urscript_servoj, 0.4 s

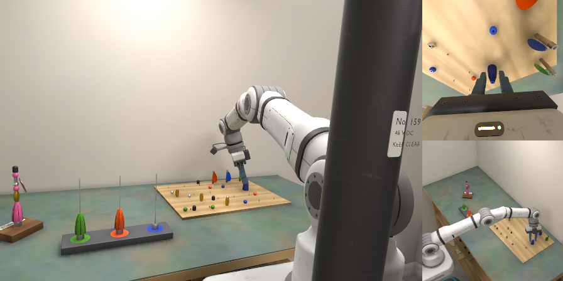R joints 10 68 42 -19 74 -72, 766 -202 51, -12 -30 -95, 93 -38 0, 29. Torso joints 496. Base. Camera -245 342 376, 92 -36 -15, -35 -93 6
servoj([0.1829, 1.1940, 0.7362, -0.3331, 1.2961, -1.2624])
rq_move(189)
set_torso([0.496])
set_base([0.000, 0.000, 0.0000])

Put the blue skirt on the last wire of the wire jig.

servoj([0.1824, 1.1862, 0.7526, -0.3364, 1.2808, -1.2555])
rq_move(255)
